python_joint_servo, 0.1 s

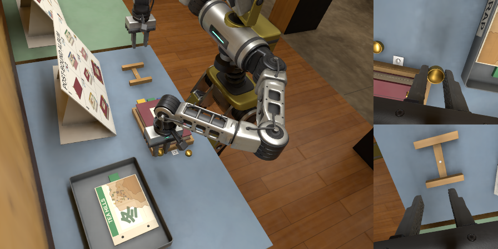R joints 112 69 -102 135 -79 90 -21, 308 -240 142, 0 0 -100, 100 -6 0, 39. L joints 90 54 -91 103 90 -89 -44, 445 245 91, 0 0 -100, 100 -6 0, 24. Torso joints 388. Base. Camera 759 708 906, -42 -49 -76, -86 49 16
right.servo_j([1.947, 1.198, -1.781, 2.348, -1.374, 1.579, -0.372])
right.gripper.move(0.039)
left.servo_j([1.573, 0.938, -1.583, 1.803, 1.564, -1.560, -0.764])
left.gripper.move(0.024)
torso.move(0.388)
base.move(0.000, 0.000, 0.000)

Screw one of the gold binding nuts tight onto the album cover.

right.servo_j([1.948, 1.198, -1.781, 2.348, -1.374, 1.579, -0.372])
left.servo_j([1.578, 0.886, -1.589, 1.921, 1.570, -1.556, -0.595])
left.gripper.move(0.016)
